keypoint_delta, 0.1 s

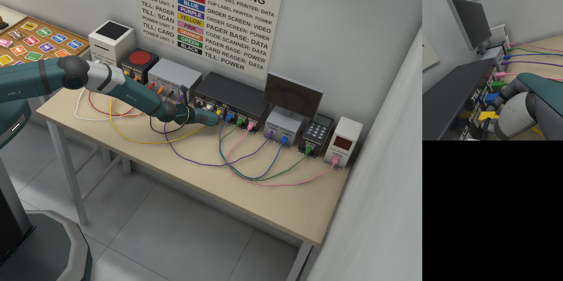R 98 1148 1183, 41 51 76, 86 6 -50, 2, tips 13 35 124, 16 59 126, 7 45 63. Base. Camera 2039, 5 74 67, 100 -6 0

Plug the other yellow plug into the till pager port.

R501499507502500498494500503t507534484i508464480m500500500 B500500500
